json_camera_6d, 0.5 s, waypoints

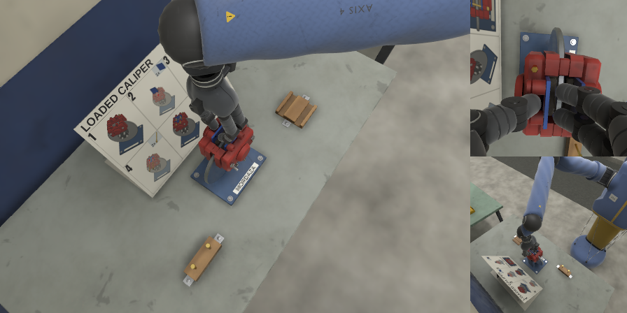R -35 -68 772, 8 43 90, 82 49 -31, 14, tips 0 -20 176, 15 17 178, -15 17 178. Base. Camera 926, -1 -38 -92
{"arm": {"position": [-0.035, -0.068, 0.772], "rotation": [0.570, -0.761, 0.308, 0.817, 0.487, -0.308], "gripper": 0.014, "thumb": [0.000, -0.020, 0.176], "index": [0.015, 0.017, 0.178], "middle": [-0.015, 0.017, 0.178]}, "base": [0.000, 0.000, 0.000]}

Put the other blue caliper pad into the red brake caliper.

{"arm": {"position": [-0.036, -0.078, 0.722], "rotation": [0.636, -0.715, 0.291, 0.771, 0.601, -0.210], "gripper": 0.023, "thumb": [0.000, -0.023, 0.177], "index": [0.015, 0.021, 0.178], "middle": [-0.015, 0.021, 0.178]}, "base": [0.000, 0.000, 0.000]}
